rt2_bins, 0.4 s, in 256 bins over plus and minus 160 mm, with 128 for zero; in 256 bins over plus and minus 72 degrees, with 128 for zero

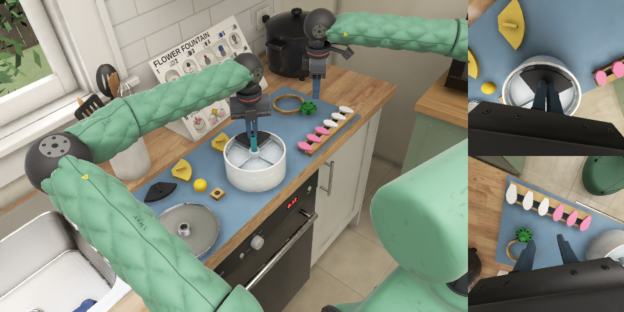R 762 -260 158, 0 0 -100, -82 57 0, 43. L 719 -12 119, -1 0 -100, -39 -92 0, 5. Camera -57 337 799, 70 -26 -67, -42 -90 -10

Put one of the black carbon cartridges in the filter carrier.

0 128 128 128 128 128 128 155 129 127 123 128 128 128 254
